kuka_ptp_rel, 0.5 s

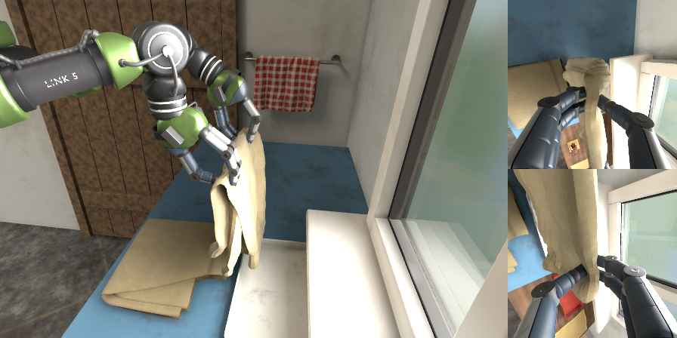R joints -30 29 74 -2 -100 38, 665 42 321, 67 -10 -73, 72 -11 68, 2, tips 0 -12 145, 12 7 147, -12 6 147. L joints 4 15 90 23 -50 149, 693 216 322, 33 -5 -94, 88 -34 33, 2, tips 0 11 143, 12 -9 147, -12 -8 146. Torso joints 828. Base. Camera 698 -430 597, 2 88 -48, 100 -2 2

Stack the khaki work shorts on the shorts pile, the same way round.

R: PTP_REL {A1 -1.04, A2 -2.45, A3 -2.04, A4 -0.50, A5 4.97, A6 -0.58}
R: GRIP(0.0)
L: PTP_REL {A1 0.61, A2 -5.46, A3 -0.32, A4 4.09, A5 9.30, A6 -5.10}
L: GRIP(0.0)
